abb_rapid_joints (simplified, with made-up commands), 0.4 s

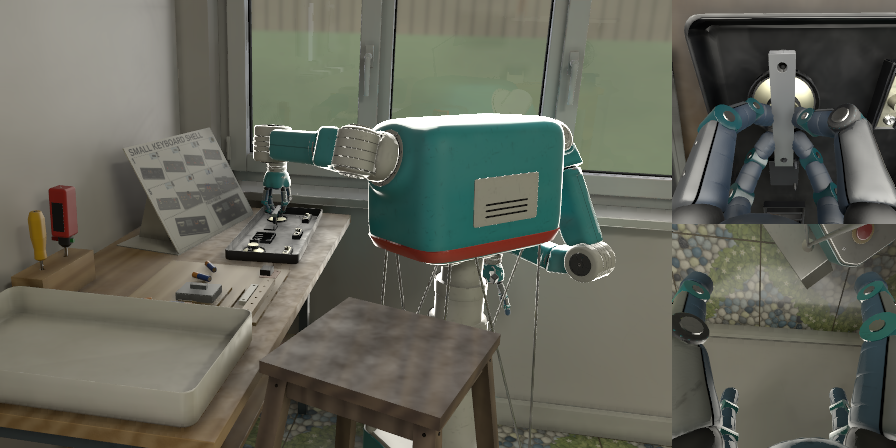R joints -31 6 -16 132 0 -97 0, 150 -253 553, -2 2 -100, 99 13 -2, 126, tips 0 -73 123, 72 0 123, 0 72 123, -72 0 123. L joints 86 30 -78 48 -89 81 -49, 621 184 765, 1 -1 -100, 11 -99 1, 18, tips 0 15 121, 16 0 121, 0 -16 121, -16 0 121. Torso joints 316. Base. Camera -1072 1027 1291, 81 -51 -29, -52 -85 3
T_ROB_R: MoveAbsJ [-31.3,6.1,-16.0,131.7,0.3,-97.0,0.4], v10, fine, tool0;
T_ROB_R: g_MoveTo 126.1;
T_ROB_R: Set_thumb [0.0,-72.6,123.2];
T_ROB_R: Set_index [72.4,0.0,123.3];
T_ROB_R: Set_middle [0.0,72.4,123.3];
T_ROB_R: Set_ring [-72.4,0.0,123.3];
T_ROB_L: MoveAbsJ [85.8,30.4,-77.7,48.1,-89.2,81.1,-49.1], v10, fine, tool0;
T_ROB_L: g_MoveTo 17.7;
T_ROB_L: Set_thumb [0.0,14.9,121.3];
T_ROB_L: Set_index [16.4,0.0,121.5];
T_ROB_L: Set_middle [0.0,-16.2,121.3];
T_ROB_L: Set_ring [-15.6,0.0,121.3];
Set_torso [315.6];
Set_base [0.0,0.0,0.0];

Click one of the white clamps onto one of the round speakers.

T_ROB_R: MoveAbsJ [-31.1,6.1,-16.0,131.9,0.3,-97.3,0.4], v10, fine, tool0;
T_ROB_L: MoveAbsJ [85.8,30.2,-77.9,47.8,-89.0,81.5,-49.2], v10, fine, tool0;
T_ROB_L: g_MoveTo 2.8;
T_ROB_L: Set_thumb [0.0,-9.0,105.6];
T_ROB_L: Set_index [-17.8,-1.0,95.4];
T_ROB_L: Set_middle [0.0,16.8,96.4];
T_ROB_L: Set_ring [17.4,0.0,96.5];
